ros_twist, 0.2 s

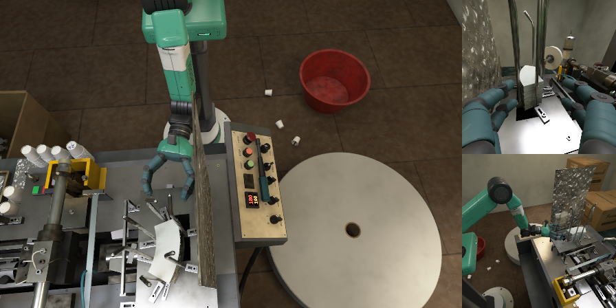R 737 -21 1086, 96 -24 -15, -24 -97 7, 77, tips 18 -47 147, 18 46 146, -18 47 146, -18 -47 147. Camera 983 120 1832, -42 4 -91, 9 100 1

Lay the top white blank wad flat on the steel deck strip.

twist: {linear: {x: 0.096, y: 0.003, z: -0.007}, angular: {x: 0.16, y: -0.61, z: -0.15}}
gripper: {position: 0.078}
thumb: {thumb_x: 0.000, thumb_y: 0.000, thumb_z: 0.000}
index: {index_x: 0.000, index_y: 0.000, index_z: 0.000}
middle: {middle_x: 0.000, middle_y: 0.000, middle_z: 0.000}
ring: {ring_x: 0.000, ring_y: 0.000, ring_z: 0.000}
